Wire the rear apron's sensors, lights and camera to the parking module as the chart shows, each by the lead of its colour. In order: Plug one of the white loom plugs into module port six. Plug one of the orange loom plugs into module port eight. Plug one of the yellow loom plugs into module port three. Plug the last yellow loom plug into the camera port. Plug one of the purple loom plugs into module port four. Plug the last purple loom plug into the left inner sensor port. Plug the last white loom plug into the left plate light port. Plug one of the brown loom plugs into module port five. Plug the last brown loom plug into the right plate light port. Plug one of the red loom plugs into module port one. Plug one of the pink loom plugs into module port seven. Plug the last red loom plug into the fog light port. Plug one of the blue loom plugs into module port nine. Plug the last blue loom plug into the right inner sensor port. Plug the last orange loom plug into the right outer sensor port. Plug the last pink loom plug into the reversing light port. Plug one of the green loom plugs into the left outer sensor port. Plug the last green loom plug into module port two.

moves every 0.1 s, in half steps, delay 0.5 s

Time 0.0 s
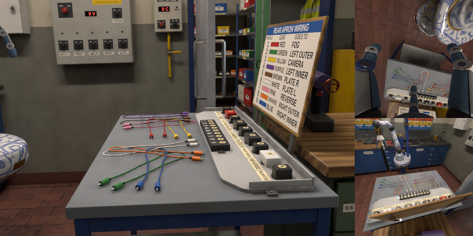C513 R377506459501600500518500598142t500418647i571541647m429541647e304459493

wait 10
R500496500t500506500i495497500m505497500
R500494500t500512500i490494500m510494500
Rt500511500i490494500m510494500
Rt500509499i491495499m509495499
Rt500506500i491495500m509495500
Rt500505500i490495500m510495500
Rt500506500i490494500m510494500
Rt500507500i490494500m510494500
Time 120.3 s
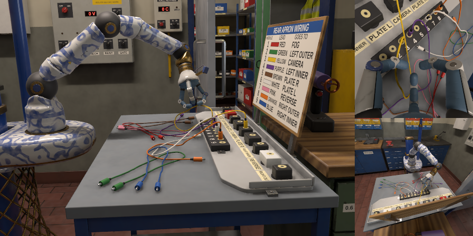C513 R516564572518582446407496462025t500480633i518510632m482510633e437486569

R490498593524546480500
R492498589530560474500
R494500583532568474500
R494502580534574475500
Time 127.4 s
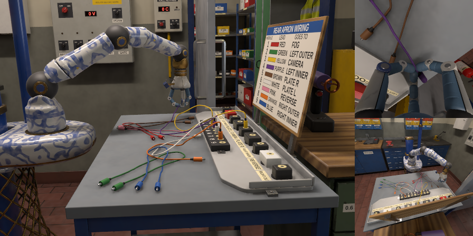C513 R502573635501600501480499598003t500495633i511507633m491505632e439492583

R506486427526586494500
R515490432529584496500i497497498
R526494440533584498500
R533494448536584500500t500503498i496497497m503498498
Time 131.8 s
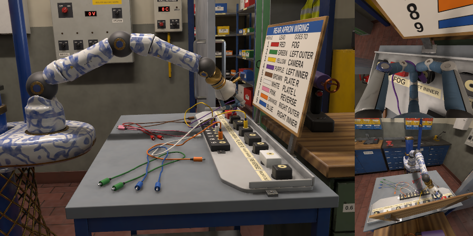C513 R562569596555572543476562425002t500495633i511507633m492504632e449504568

hold
hold
R509482504507500490500
R518464510515498479500
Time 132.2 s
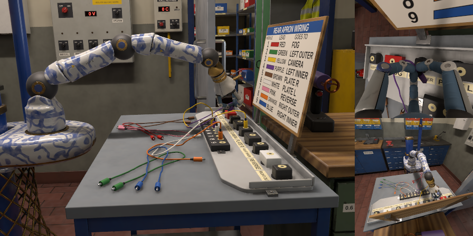C513 R559569594546582535469552420002t500495633i511507633m492504632e449506571

R525462512524498468500
R532474517529498461500
R536488518523500467500
R533496515516500477500
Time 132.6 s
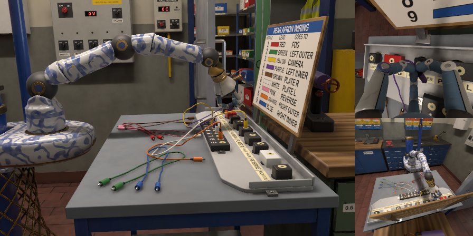C513 R559569594546581536470552420002t500495633i511507633m492504632e449505571

R520500509508500488500
R506500502503500495500t500503498m503499498
hold
hold
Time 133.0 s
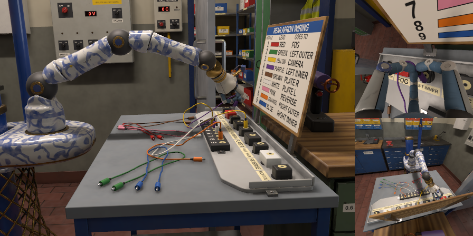C513 R566561597563561548485571431002t500495633i511507633m492504632e448502562

Rm502499499
R498502499
R489516498
R481528496
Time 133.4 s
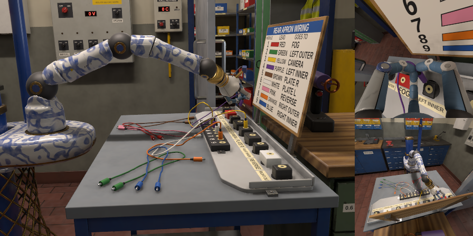C513 R569561599567553551491575434002t500495633i511507633m492505632e449505560

R483528500
R492526504
R498526506
R497524505499500502500
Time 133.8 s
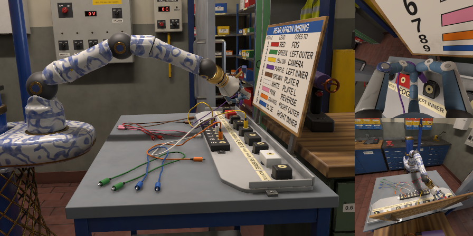C513 R569562599567553551491575434002t500495633i510508633m492505632e449504560

R493514500495500507500
R492504494492500512500
R487496491486500517500
R483494486481500524500
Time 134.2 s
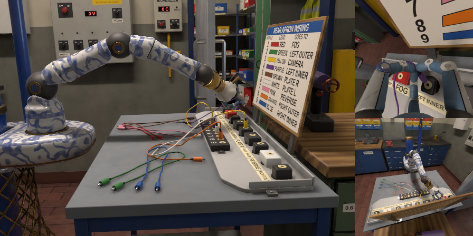C513 R566568599567553551491575434002t500495633i510508633m492505632e449505557

R481494482480500525500
R481494482480500525500
R482496483481502524500
R485500487484502520500t500502499
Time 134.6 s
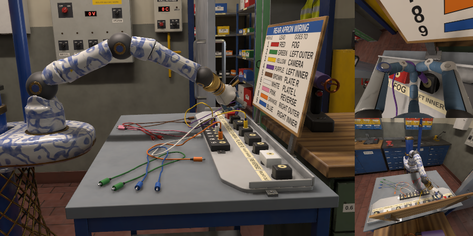C513 R565571599564559549487572431002t500495633i511507633m492504632e449504562

R491500492489500512500
Rm503499498
Rt500503498
Rt500502499
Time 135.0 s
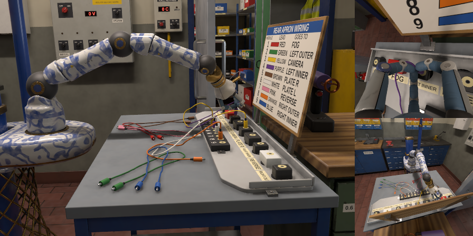C513 R560569595552576540475558422002t500495633i511506633m492505632e449504570

R501502503t500503498i496498497m503498498
R501508503t500504497i494497496m505497497
R499516502502500501500t500505497i493496495m506497496
R499520502t500506496i491495494m508496495
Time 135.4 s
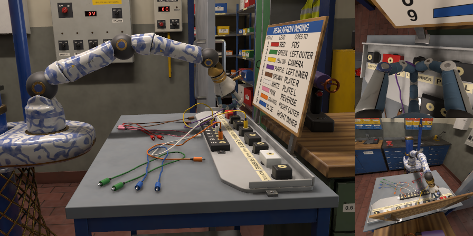C513 R559569593546582534471551419002t500495633i511506633m492505632e449506572

R499524504t500507495i490495493m509496494
R503526507
R507528507t500508495i489495493m510495494
R509530504t500509495i488495493m510495494
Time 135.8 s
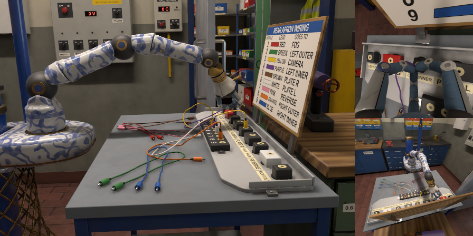C513 R559570594546582534471551419002t500495632i511506632m492504632e449506572

R507524497
R503524492t500507496i491497495m507497496
R498524492t500504499i494499498m504499499
R496524495
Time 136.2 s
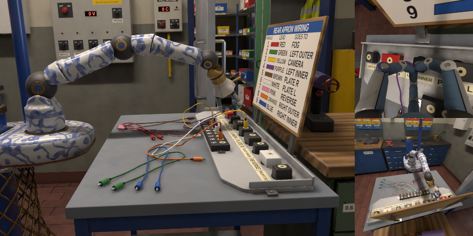C513 R559571594547581535471551419002t500495632i511505632m492504631e450508572

R496524499
R501522503
R505522503t500506498
R504522501i494500498
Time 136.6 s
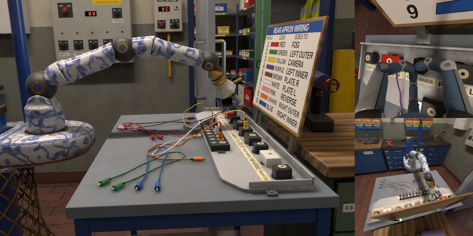C513 R559572594547581535471551419002t500494632i511504632m492503631e450508572

R504522498
hold
hold
R501510498
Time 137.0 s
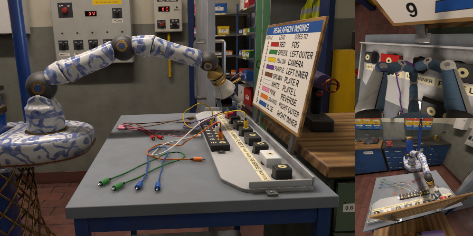C513 R559572594547581535471551419002t500493632i512504632m493503631e450508572

R501500498
R503496499
R502496497
R502498497t500500499i497500498m500500499
Rt500492500i502503499m495503500
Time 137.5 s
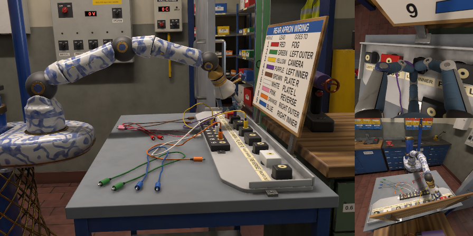C513 R559572594546581535471551419002t500493632i511504632m492504631e450508572

Rt500486500i506505500m491505500
R500498500t500487500i506505501m492505501
Rt500490500
Rt500494500
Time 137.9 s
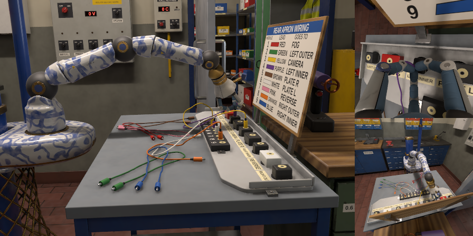C513 R559572594546582535471551419002t500494633i511505633m492505632e450508572

Rt500496500
Rm499500500
hold
R497496498t500500501
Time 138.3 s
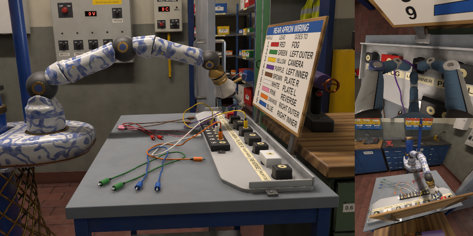C513 R559571594546582535471551419021t500481632i516509633m485509632e450508571

R479478488t500501501
R458460476t500502501
R429452466t500502500
R412454459t500502500
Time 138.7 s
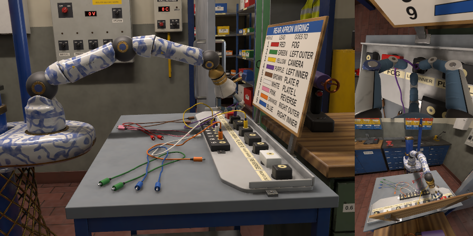C513 R559571594546582535471551419026t500477632i517510633m483510633e450508571

R408464457
R420476465
R451488479
R483496493
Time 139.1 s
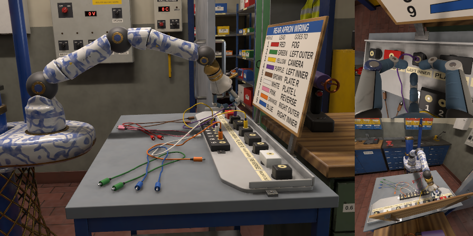C513 R551565589546581535471551419025t500478633i517510633m483510633e443493570

hold
hold
R498500499
R495498497
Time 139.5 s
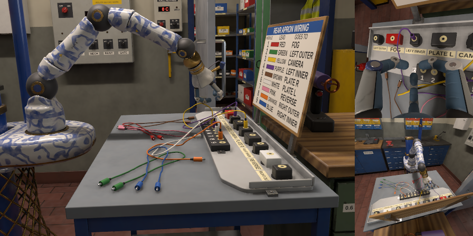C513 R535559582547581535471551419024t500480633i517510633m483510633e430478565

R481482482498498499500
R466466467496492499500
R464464461486478495500
R472476464475462490500
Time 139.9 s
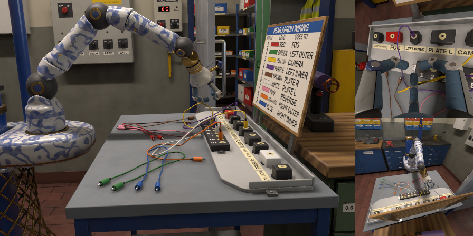C513 R534559582546582535471551419024t500480633i517510633m483510633e430478566

R475484469466444486500
R477488470460432485500
R480490472458426483500
R481494475458420483500
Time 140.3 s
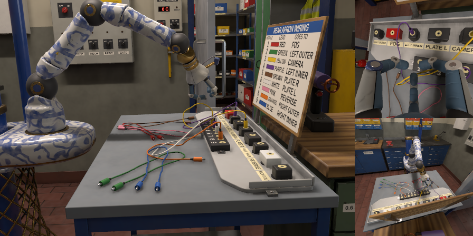C513 R529553576545583534478547415024t500480633i517510633m483510633e425474563

R482496476459420486500
R483498479460420487500
R485500480462418489500
R485500480463418490500
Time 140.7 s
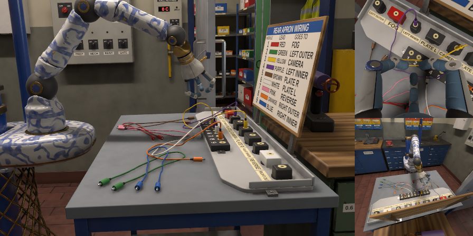C513 R523551570539587530526520406024t500480633i517510633m483510633e422471560

R485500480467416492500
R485500480470414491500
R487504479470414491500
R486504481470414494500
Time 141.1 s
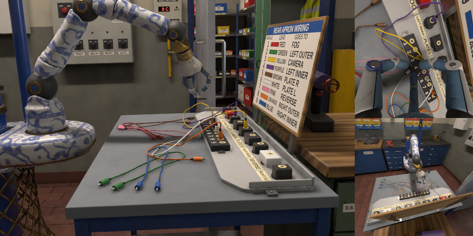C513 R520550564532592524577490437024t500480633i517510633m483510633e421471557

R486504481472412495500
R486506481475412498500
R486508481477412499500
R487508479478412500500
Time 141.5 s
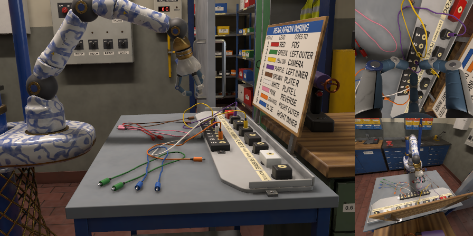C513 R516551560525595519597475499024t500480633i517510633m483510633e422472554

R487510479480412501500
R489514480482412502500
R494522481483410503500
R497526483485410504500
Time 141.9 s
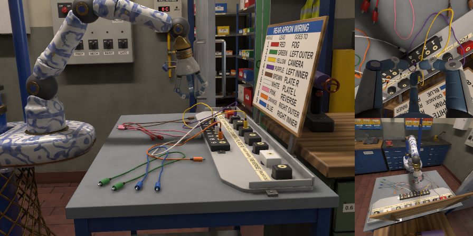C513 R513552555516598513574479563024t500480633i517510633m483510633e423473551

R498532484487414505500
R502536489488420507500
R506540495493434507500
R508542496497450505500
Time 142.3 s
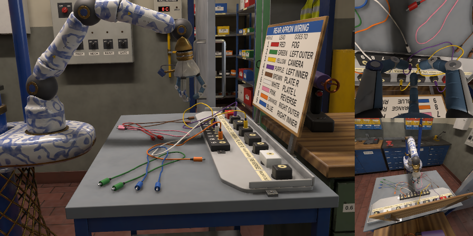C513 R510556551508599507518492598024t500480633i517510633m483510633e426476548

R505546496496472502500
R503544499497490501500
R502528501
hold
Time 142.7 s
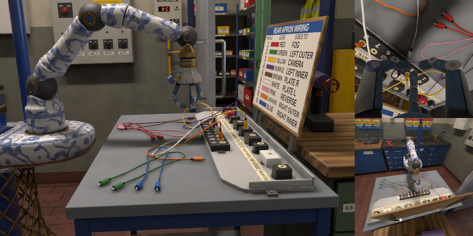C513 R511563548501600501461499592024t500480633i517510633m483510633e431482545

R500500500501500498500
hold
R500498500500500500500
hold
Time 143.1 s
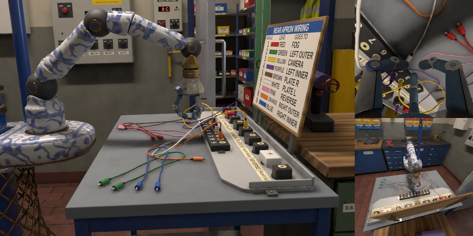C513 R512572548499600499449500586024t500480633i517510633m483510633e434485545

R499504502
R500530500500502500500
R498560499500506500500
R497574501500508500500
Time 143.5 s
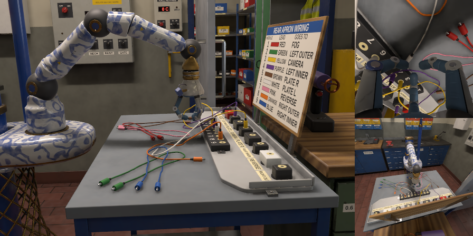C513 R512572548500600500449500586024t500480633i517510633m483510633e434485544

R497572501501506498500
R497558501501504498500
R498540499
R500518500
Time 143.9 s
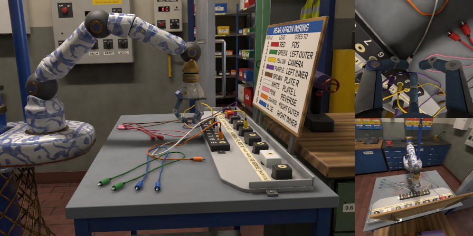C513 R512579548499600500450500587024t500480633i517510633m483510633e436487544

hold
hold
R500506500
R500502500t500501501i499499501m502499501
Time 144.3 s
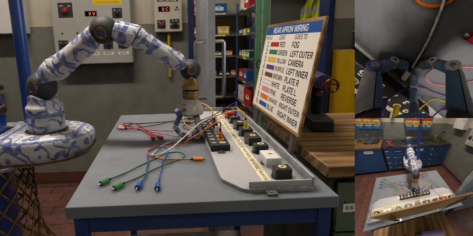C513 R511591548500600500454500589024t500480632i517510632m483510632e439491543

Rt500504501i497498501m503498501
Ri496498501m504498501
Rt500504500i496498500m504498500
Rt500504500i496498500m504498500
Rt500499500i496497500m500500501
Ri496498500m499500500
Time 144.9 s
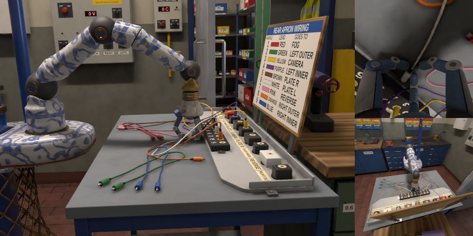C513 R511591548500600500454500589022t500481632i517510632m484509632e439491543

Ri496498500
R498502499i496498500
Ri496498501
Ri497498501
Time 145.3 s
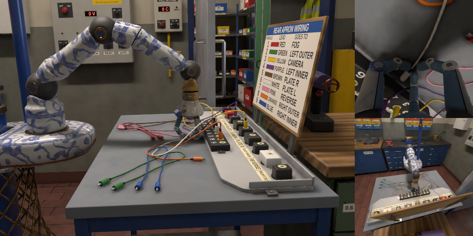C513 R511591548500600500453500589012t500486632i512507632m488508632e439491543

Ri496498501
R500502500i496497501
Ri496497500
Rt500501500i499499499m501500500
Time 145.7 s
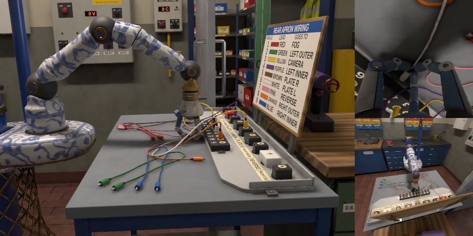C513 R511591548500600500453500589010t500484632i507504632m487507632e439491543

Rt500504499i498498497m504498498
hold
R500496500
R500488500
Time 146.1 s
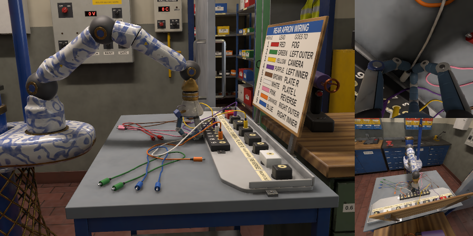C513 R511591548500600500453500589008t500483632i503502632m486508632e439491543

R500482500i498498498
R500476500i498498499m501498500
R500468500
R500464500
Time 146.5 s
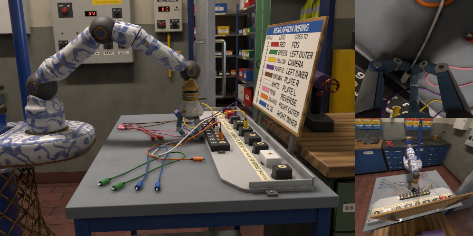C513 R511591548500600500453500589005t500485632i502502632m489507631e439491543

R500476500
Rm502499499
R500498500
hold
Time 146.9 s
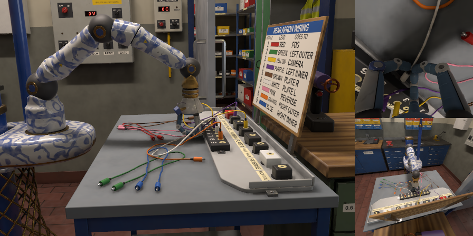C513 R511587548500600500453500588005t500485632i502502632m489507632e437489544

hold
hold
hold
R490468493
